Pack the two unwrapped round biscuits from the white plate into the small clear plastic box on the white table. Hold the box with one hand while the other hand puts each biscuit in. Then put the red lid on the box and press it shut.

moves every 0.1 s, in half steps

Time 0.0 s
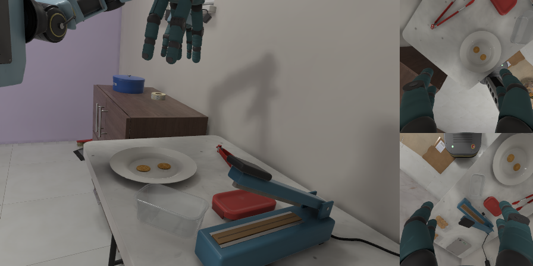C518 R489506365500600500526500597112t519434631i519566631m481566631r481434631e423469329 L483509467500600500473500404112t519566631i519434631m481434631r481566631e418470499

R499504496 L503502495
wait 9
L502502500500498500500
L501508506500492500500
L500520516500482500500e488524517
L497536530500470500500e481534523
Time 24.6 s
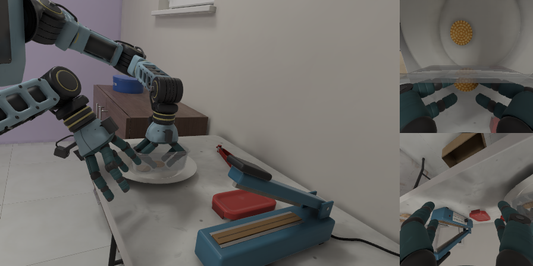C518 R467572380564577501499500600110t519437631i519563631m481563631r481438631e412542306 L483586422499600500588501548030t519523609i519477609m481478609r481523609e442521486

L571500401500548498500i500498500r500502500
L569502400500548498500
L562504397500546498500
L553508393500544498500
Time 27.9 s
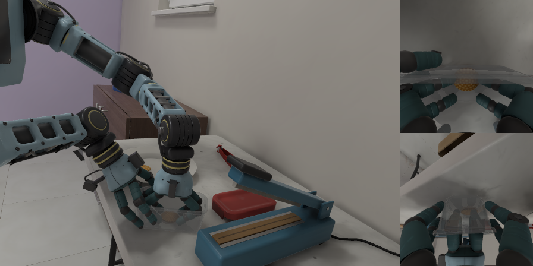C518 R483591380564577500499500600066t519457631i519539631m481550631r481442631e415540310 L495599380500600500600500500031t519524609i519477609m481477609r481524609e455529442

Rt500514499i500485498m500478499r500520502
hold
hold
Ri500490499
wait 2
L500502498
L500500498
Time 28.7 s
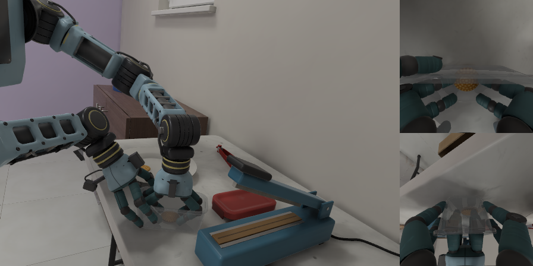C518 R483591380564577500499500600057t519461631i519534631m481546631r481447632e415540311 L495599380500600500600500500031t519524609i519477609m481478609r481524609e455529442

L501494498
L501490498
L501484498
L501478498
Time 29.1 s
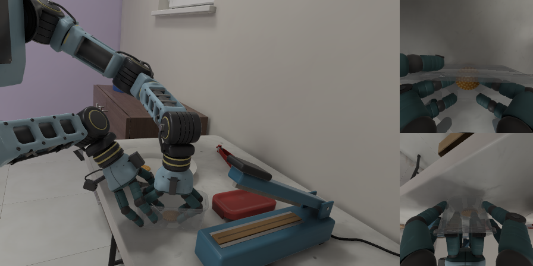C518 R483591380564577500499500600054t519463631i519533631m481546631r481447632e415540311 L495597380500600500600500500032t519524609i519477609m481477609r481524609e456529443

L501472498
L501468498
L501474498
hold
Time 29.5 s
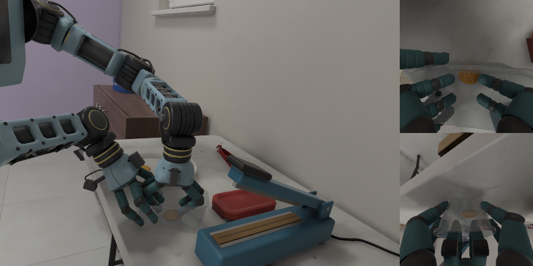C518 R483591380564577500499500600051t519464631i519531631m481546631r481447632e415540310 L495592380500600500600500500033t519525609i519476609m481476609r481525609e456527444

L501496498t500501500i500499500m500499500
Li500499500
Li500499500
Li500499500
Li500499500
R501502498t499505500i500497500m500484500r500512502 L505494497t500502502i500497502m500498502r500502502
Rt499503500i500499500m500486500r500510501 L514468497
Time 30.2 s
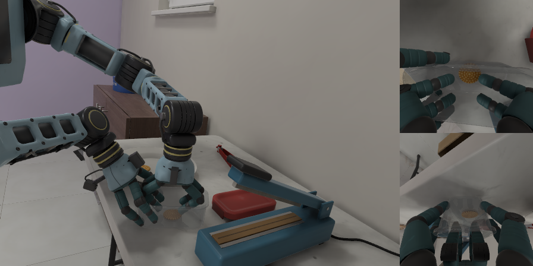C518 R483591380564577501499500600051t519464631i519531631m481546631r481447632e415540310 L495592380500600500600500500034t519525610i519475609m481475610r481525610e457527444

Rt499502500i501500500m500487500r500508501 L524438505i500498502r500502502
R501502498501500504500t500502500i500501500m500488500r500507501 L532420523500496500500
R503504497499500506500m500489500 L532420550502490500500i500499501
R506504499500500510500t500502500i500501500r500506501 L524442583502482500500
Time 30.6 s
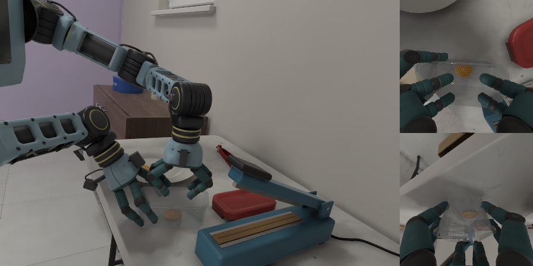C518 R483591380563578501499500600053t519463631i519532631m481546631r481447632e415540311 L499581384500600500600500502038t519527611i519473611m481473611r481527611e458522446

R506504499501500512500m500490501 L511466608502476500500
R506504499501500512500t500501500i500501500 L488488624500468502500
R506502499501500512500r500505501 L468502625500462502500
R503502497500500508500 L448510619500456502500
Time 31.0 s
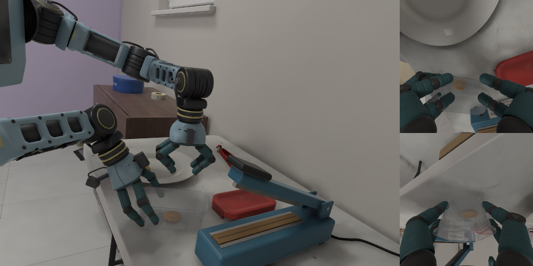C518 R484591380558582501499499600054t519463631i519533631m481546631r481446632e416539312 L498576402500600500598500518038t519527611i519473611m481473611r481527611e455521463

R503502497499500506500 L433514610500454502500
L423518602500452502500
L418520597502452501500
L418522595502452501500
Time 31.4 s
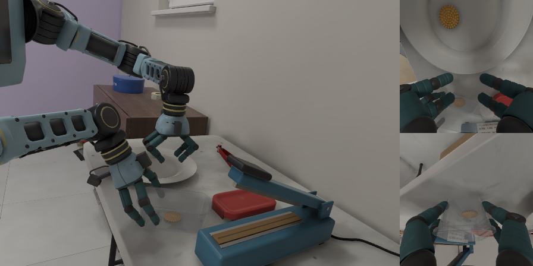C518 R484591380555583501499500600054t519463631i519533631m481546631r481446632e417538312 L487578419501600500591499542038t519527611i519473611m481473611r481527611e446520481

L419528593500452502500
L426544585501456504500
L437562572501462504500
L456574549501474504500
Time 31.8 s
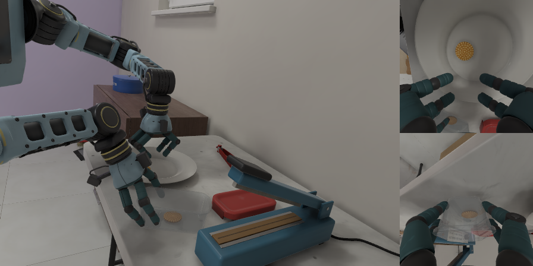C518 R484591380555583501499500600054t519463631i519533631m481546631r481446632e417538312 L477583431501600500579499561038t519527611i519473611m481473611r481527611e435517494

L474572529
L488552511
hold
L498514500500498500500
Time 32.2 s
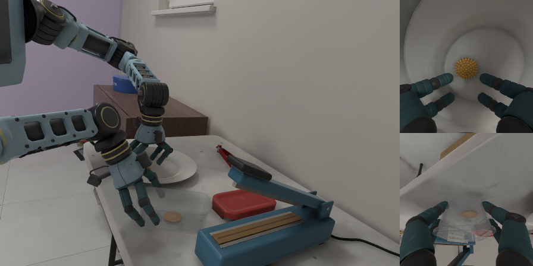C518 R484591380555583501499500600054t519463631i519533631m481546631r481446632e417538312 L472593437500600500574500567038t519527611i519473611m481473611r481527611e432517496

Rm501490500
Rm501490500 L501502498
Rm501490500
R501504498m501491500r501505501 L501504498
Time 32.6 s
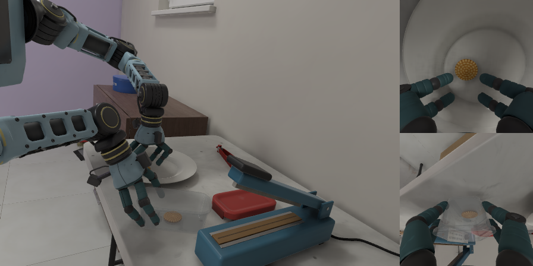C518 R484591380555583501499500600054t519463631i519533631m481546631r481446631e417538312 L472593437500600500573500568038t519527611i519473611m481473611r481527611e432517496

Rm501491501 L501516498
Rt499501500m501491501r501506501 L500528498
Rm501491501r501506501 L501532498
Rm501491500r501507501 L501528498
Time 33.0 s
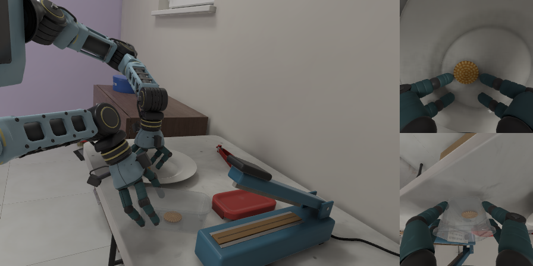C518 R484591380555583501499500600055t518462631i519533631m481546631r481445631e417538312 L472597437500600500573500568038t519527611i519473611m481473611r481527611e432519496

Rm501491500r501506501 L499522496
Rm501491500r501506501 L499516496
Rm501491501r501505501 L501510498
Rm501491501
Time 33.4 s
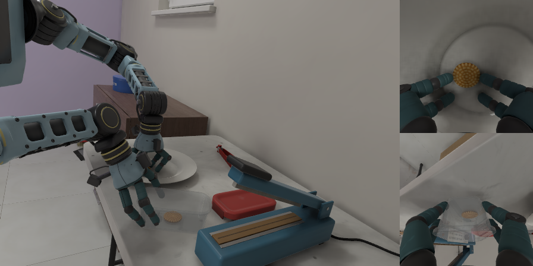C518 R484591380555583501499500600055t518462631i519533631m481546631r481445631e417538312 L472599437500600500574500568038t519527611i519473611m481473611r481527611e432520495

hold
Rm501490500r501506501 L501504498
hold
hold
Lm500503498r500497498
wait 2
Lm500503499r500497499
L501506498m500504499r500496499
Lm500505500r500495500
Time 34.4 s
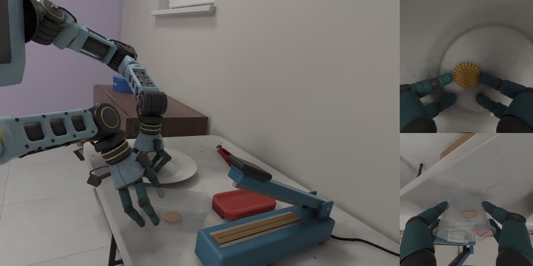C518 R484591380555583501499500600055t518462631i519533631m481545631r481445631e417538312 L472599437500600500573500568038t519527611i519473611m481478609r481522609e432520495

L501504498m500505500r500495500
Lm500505500r500495500
Lm500505500r500495500
Lm500505500r500495500
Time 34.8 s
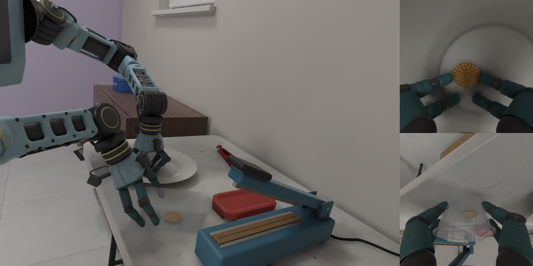C518 R484591380555583501499500600055t518462631i519533631m481545631r481445631e417538312 L472599437500600500574500568038t519527611i519473611m481483609r481517609e432520495

L500506498m500505500r500495500
Lm500505500r500495500
Lm500505500r500495500
L501504498m500505500r500495500
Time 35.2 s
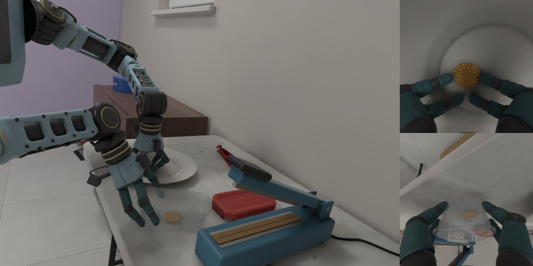C518 R484591380555583501499500600055t518462631i519533631m481545631r481445631e417538312 L472599437500600500574500568038t519527611i519473611m481489609r481511609e432520495

Lm500505500r500495500
Lm500505500r500495500
L501506498m500505500r500495500
Lt500498499i500503499m500501498r500499498
Lt500497498i500504498m500501497r500499497
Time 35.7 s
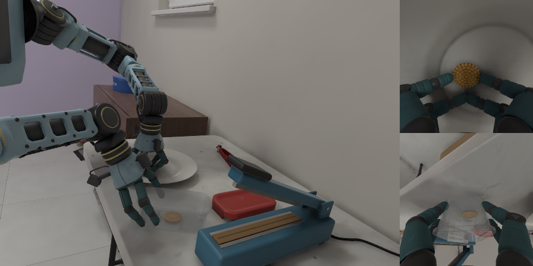C518 R484591380555583501499500600055t518462631i519533631m481545631r481445631e417538312 L472599437500600500573500568037t519527611i519473611m481493610r481507610e432520495

Li500505498m500502497r500498497
Lt500497499r500497498
Lm500503499
hold
hold
L501502498
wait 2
L500502498
L500502498t500498499i500503499m500504499r500496499
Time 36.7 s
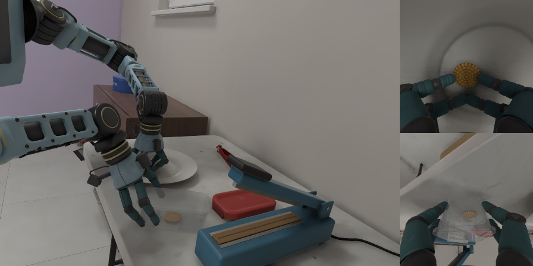C518 R484591380555583501499500600055t518462631i519533631m481545631r481445631e417538312 L472599437500600500574500568030t519524609i519477609m481494608r481506608e432520495

Li500503499m500505499r500495499
L501500498i500502498
L501498498t500498499r500495498
L501492498i500502498m500505497
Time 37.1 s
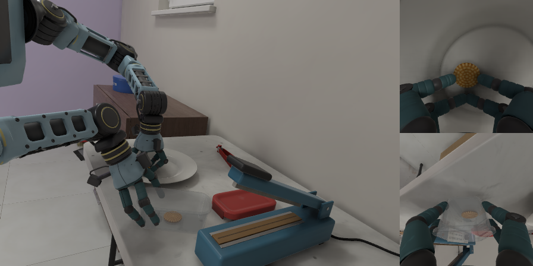C518 R484591380555583501499500600055t518462631i519533631m481545631r481445631e417538312 L472599437500600500574500568030t519523609i519477608m481494610r481506610e432520495

L501488498
L501490498
hold
Lr500494497
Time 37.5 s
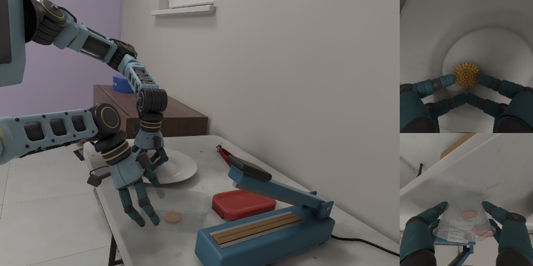C518 R484591380555583501499500600055t518462631i519533631m481545631r481445631e417538312 L472597437500600500573500568029t519523609i519478608m481494610r481506610e432519496

Li500502500
hold
hold
L504480493t500498499
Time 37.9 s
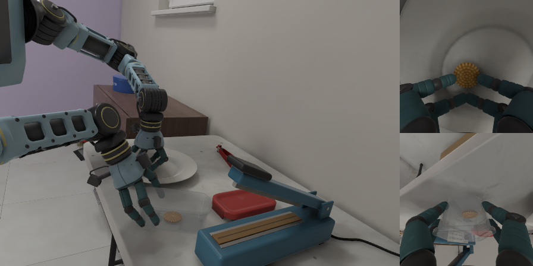C518 R484591380555583501499500600055t518462631i519533631m481545631r481445631e417538312 L472597437500600500574500568029t519523609i519478609m481494610r481506610e432519496

L509458486
L521432475502504500500
L532420460502512500500
L550424441500522500500i500503498
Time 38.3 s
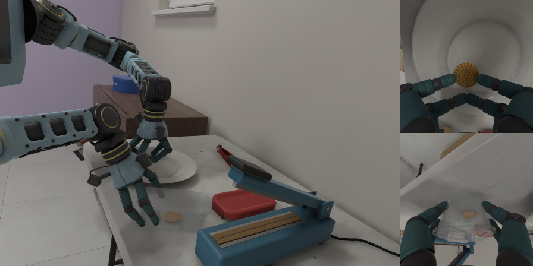C518 R484591380555583501499500600055t518462631i519533631m481545631r481445631e417538312 L474588434500600500575500566028t519522608i519478609m481494610r481506610e434518494

L563438426500532502500
L571458416500540502500
L573472411500544500500i500503499m500506497
L573482409500546500500
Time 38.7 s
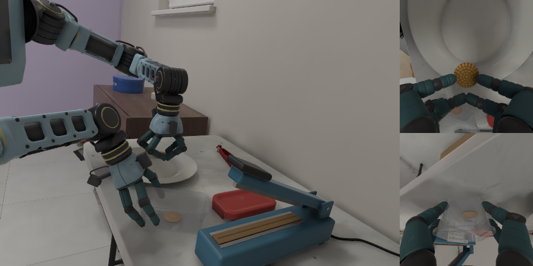C518 R484591380555583501499500600055t518462631i519533631m481545631r481445631e417538312 L486579420499600500588501548028t519522608i519478608m481494610r481506611e443521484

L573486409500548498500
L572490405500548498500
L569492400500548498500
L557496386500544498500
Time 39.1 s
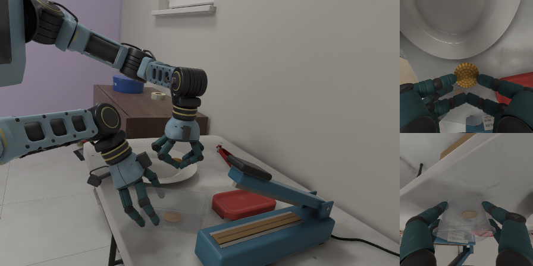C518 R484591380555583501499500600055t518462631i519533631m481545631r481445631e417538312 L496577406499600500597501524028t519522608i519478609m481494611r481506611e453522468

L543500377500540498500
L525506371500534498500
L509512374500528498500
L500528395500522498500
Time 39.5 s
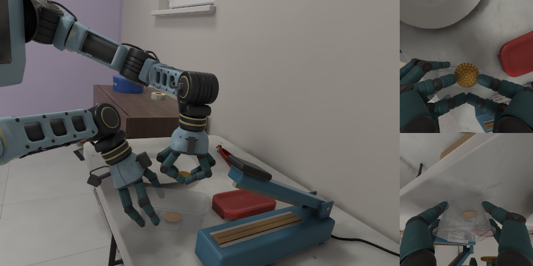C518 R484591380555583501499500600055t518462631i519533631m481545631r481445631e417538312 L500578387499600500600501506027t519522608i519478609m481494611r481506611e458522449

L496538423
L498536455500508498500
L499524478
hold
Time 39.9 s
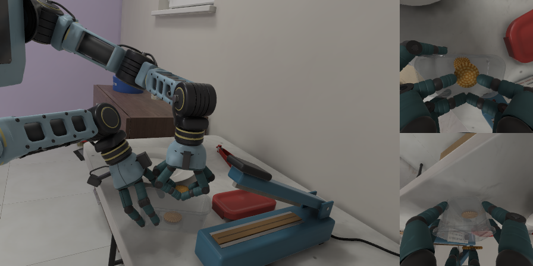C518 R484591380555583501499500600055t518462631i519533631m481545631r481445631e417538312 L500582379499600500600501501027t519522608i519479609m481494611r481506611e458523441

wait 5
L503504497
hold
hold
hold
L499520496
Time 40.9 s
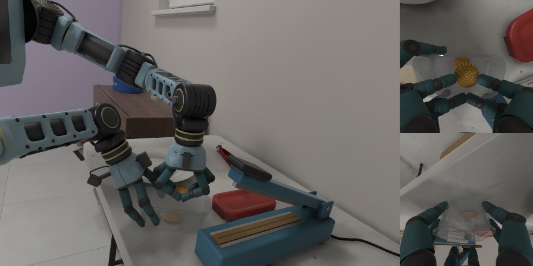C518 R484591380555583501499500600055t518462631i519533631m481545631r481445631e417538312 L500582379500600500600500501027t519522608i519479609m481494611r481506611e458524440

L493538497
L489554496
L487562497
L489560498
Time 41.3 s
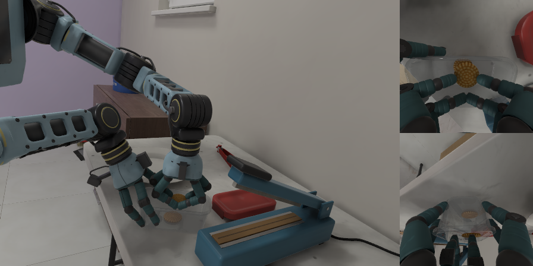C518 R484591380555583501499500600055t518462631i519533631m481545631r481445631e417538312 L498589379500600500600500501027t519522608i519479609m481494611r481506611e457526440

L491556498
L496544499
L500534498
hold
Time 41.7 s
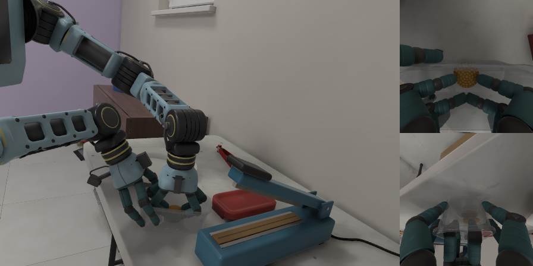C518 R484591380555583501499500600055t518462631i519533631m481545631r481445631e417538312 L497596379500600500600500501027t519522608i519479609m481494611r481506611e456529440

hold
Lm500506496r500494496
L501504498
hold
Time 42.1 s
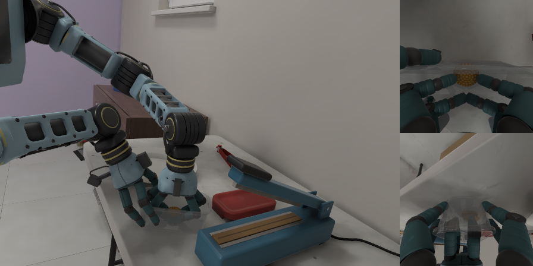C518 R484591380555583501499500600055t518462631i519533631m481545631r481445631e417538312 L497597379500600500600500501027t519522608i519479609m481494611r481506611e455529440

hold
Lt500499500i500501499m500503498r500497498
Lt500500501i500499500m500500501r500501500
Lt500502500i500498500m500498500r500502500
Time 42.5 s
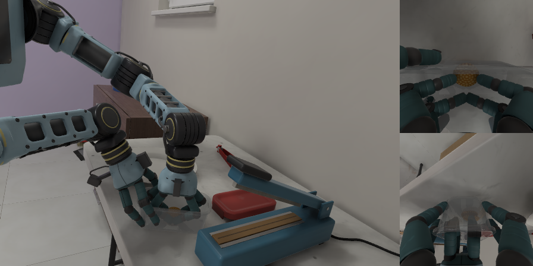C518 R484591380555583501499500600055t518462631i519533631m481545631r481445631e417538312 L497597379500600500600500501027t519522609i519479608m481494611r481506611e455529440

Lt500503501i500496501m500496499r500504499
Lt500505503i500495503m500486499r500514499
Lt500502502i500497502m500482499r500517499
Lt500500499i500499500m500485499
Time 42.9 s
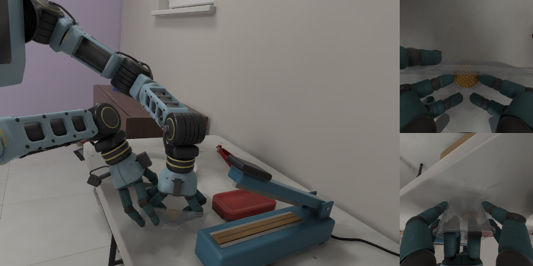C518 R484591380555583501500500600055t518462631i519533631m481545631r481445631e417538312 L497597379500600500600500501036t519526611i519474610m481484611r481516611e455529440

Rt500502500m499491501r499506501 Li500501499r500511498
Rm499492501r499506501 Lm500495499r500508499
Rm499492501r499507502 Lm500496499r500507499
Rm499493501r499507502 Lm500496499r500506499
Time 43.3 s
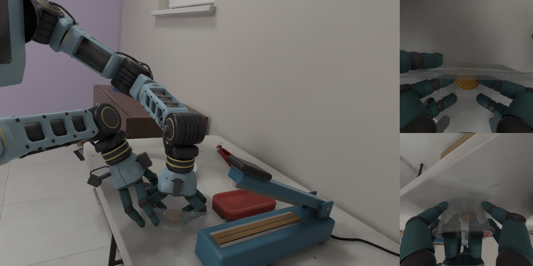C518 R484591380555583500500500600055t518462631i519533631m481544632r481443631e417538312 L497597379500600500600500500033t519525609i519475609m481477609r481524609e455529440

Rm499493500r499507502 Lm500495499
Rm499493500r499508502 Lt500500501
Rm499493500r499508501 Lm500495500
Rm499493500r499508501 Lr500505500
Rm499493500r499508501 Lt500495500i500505500m500504501r500496501
Rm499493500r499507502 L501498498r500495501
Rm499493500r499507502 L502496500m500505500
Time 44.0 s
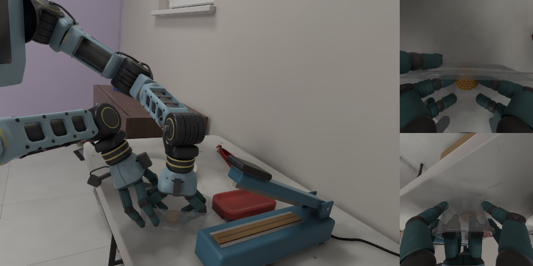C518 R484591380555583500500500600055t519462631i519533631m481544631r481444631e417538312 L497597379500600500600500500027t519521610i519478609m481478609r481522609e455529440

Rm499493500r499507502 L502494500t500498499i500503499m500502499r500498499
Rm499493500r499507501 L502488501t500497498i500504498m500503498r500497498
Rm499492500r499507501 L502482501t500499500i500501500m500501500r500499500
Rm499492500r499508501 L504470501
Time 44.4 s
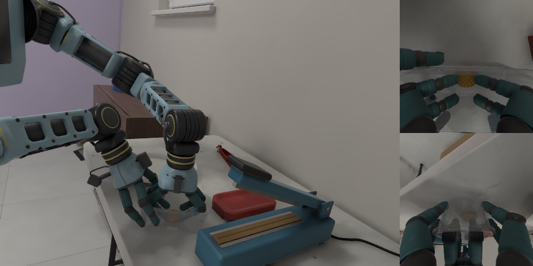C518 R484591380555583501500500600055t519462631i519533631m481545631r481444631e417538312 L497595380500600500600500501020t519518608i519482608m481481608r481519608e456529441

Rm499492500r499507501 L510456500
Rm499491500r499507501 L518440498
Rm499491500r499506501 L526426496
Rm499491501r499506502 L524434496
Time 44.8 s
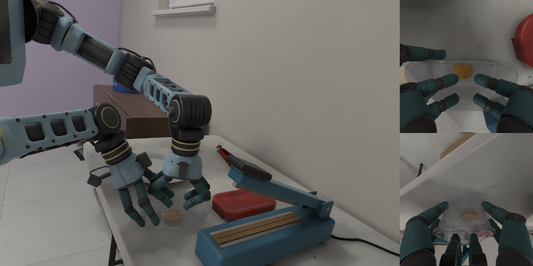C518 R484591380555583501499500600054t519463631i519533631m481545631r481445631e417538312 L499587380500600500600500501022t519519609i519481609m481481609r481519609e457525441

Rm499491501r499506502 L518456496
Rm499491501r499506502 L510480498
Rm499491500r499507501
Rm499491500r499507501
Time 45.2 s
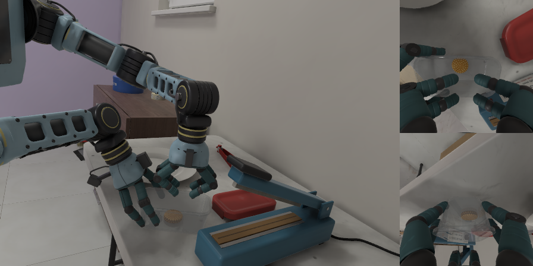C518 R484591380555583501499500600054t519463631i519533631m481545631r481444632e417538312 L501581380500600500600500501022t519519609i519481609m481481609r481519609e458523441

Rm499491500r499507501
Rm499491500r498507501
Rt500501500m499496500r499503501 L507500504502506500500t500509503i500491503m500491503r500509503
Rt500499500m500500501r500499500 L516492517504520499500t500521514i500478517m500478517r500522517
Rt500498500i500502500m500502500r500498500 L527486527506530499500t500531521i500468522m500468522r500532522
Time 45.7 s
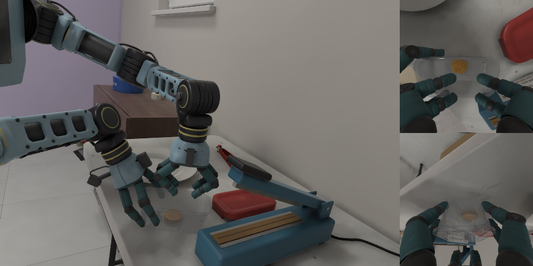C518 R484591380555583501499500600055t519462631i519533631m481546631r481444631e417538312 L502580381500600501600500498036t519527614i519474614m481474613r481526613e458522441

Rt500495500i500505500m500504500r500496500 L533482533508538498500t500539517i500460517m500460517r500541517
Rt500485500i500517500m500510500r500491500 L539482534508540498500i500470508m500470508r500530508
Rt500477500i500526500m500521499r500490500 L541484534508542498500m500482502
Rt500482500i500523500m500515500r500494500 L542488531507542496500t500505500
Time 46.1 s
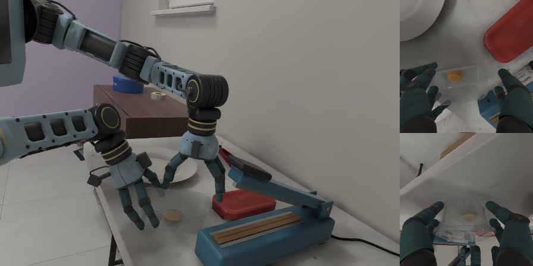C518 R484591380555583501499500600081t519449632i519546632m481556632r481436631e417538312 L507577387501600504597500477112t519565631i519436631m481436631r481564631e459519442

Rm500506500 L544492529509542496500
Rm500498500 L547496526509540494500
L549498523509540494500
R491498496r500503500 L550502521511540493500
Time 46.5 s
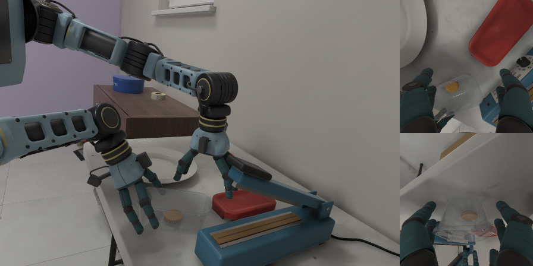C518 R484591380555583501499500600105t519439631i519560631m481562632r481434631e417538312 L514576392505600508589499455112t518566631i519434631m481434631r481566631e460517441

R472488496r500505500 L550504519511540493500
R448478496 L552504519510540491500
R425468495 L554504518508540492500
R407466487 L552506519508540492500
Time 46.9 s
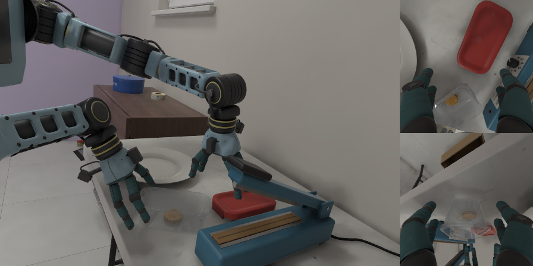C518 R478588380555583501499500600105t519439631i519561631m481561632r481438632e415539309 L522576395511599511577499437112t518566631i519434631m481434631r481566631e460515439

R395468480 L552506519508542492500
R389472473 L552510519510542491500
R390476470e477506462 L554516520510540491500
R399478470 L549528517508536492500
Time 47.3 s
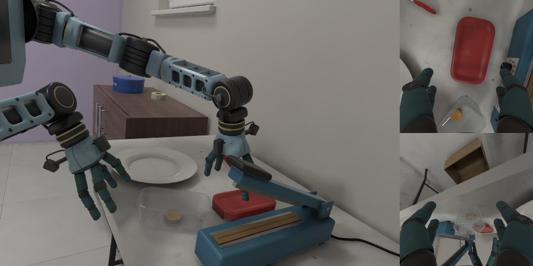C518 R463583378556583501499499600105t519439631i519561631m481561632r481439631e411541301 L529577398517598513563499423112t518566631i519434631m481434631r481566631e460514436

R414482473 L540542513506528492500
R436488480 L527544508505520495500
R462494486 L517534502
hold
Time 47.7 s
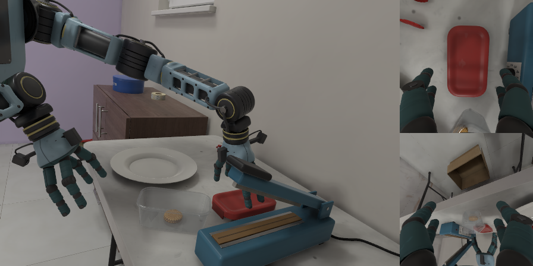C518 R449580374556583501499500600105t519439631i519561631m481561632r481439631e408541297 L535583401522597513550500414112t518566631i519434631m481434631r481566631e459516432

hold
R500502498 L503504497
hold
hold
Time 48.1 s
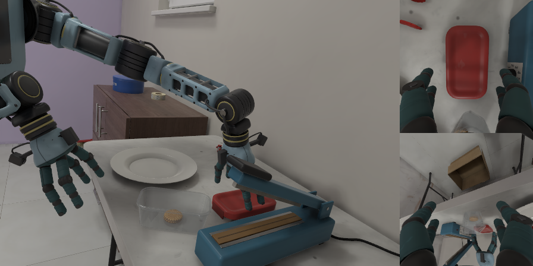C518 R448580374555583500499500600105t519439631i519561631m481561632r481439631e407541297 L535583401523597513550500413112t518566631i519434631m481434631r481566631e459516431

hold
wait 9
L503524497t500498500i500503501m500503501r500496501
L505544495t500495502i500508503m500508503r500491503
L505556495t500499501i500503501m500502501r500497501
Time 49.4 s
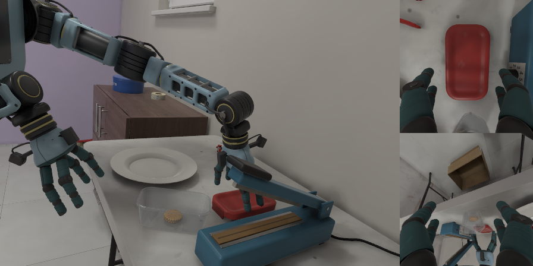C518 R448580374555583500499500600105t519439631i519561631m481561632r481439631e407541297 L535586401522597513550500413112t518564631i519436632m481436632r481563632e459517430

L505554495t500496501i500507502m500506502r500493502
L503544497t500501499i500498499m500498499r500501499
L503532497t500497501i500504501m500504501r500496501
Li500503501r500496501
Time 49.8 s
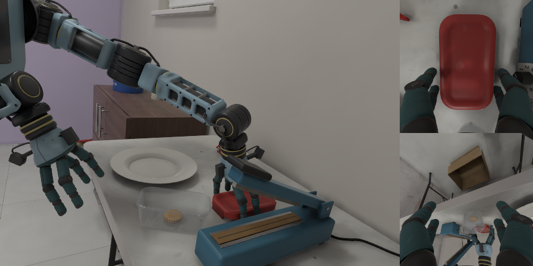C518 R448580374555583500499500600105t519439631i519561631m481561632r481439631e407541297 L535593401522597513550500413107t518563632i519439633m481439633r481560632e457520424

Lt500500499i500499498m500499498r500503498
Lt500500499i500501500m500500499r500499500
Lt500499500i500502501m500502501r500497501
Lt500497500i500504501m500505501r500494501
